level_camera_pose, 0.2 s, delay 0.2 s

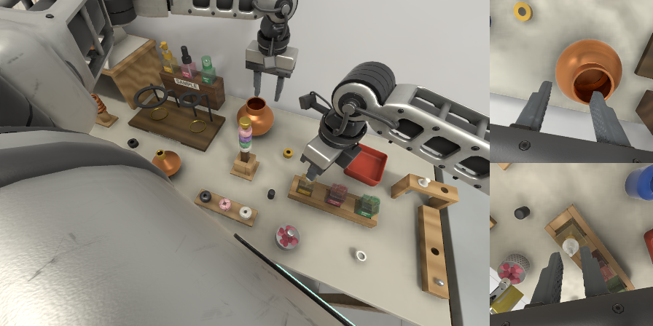R 158 384 227, 0 100 0, 74 0 68, 22. L 62 358 459, 0 100 0, -93 0 37, 46. Base. Head 37 57. Camera 501, 0 84 54, 100 0 0
R539596307500600500574500568022 L515590365500600500407500537046 B500500500 E500500

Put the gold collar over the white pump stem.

R554587294500600500574500568022 L521596356500600500400500496050
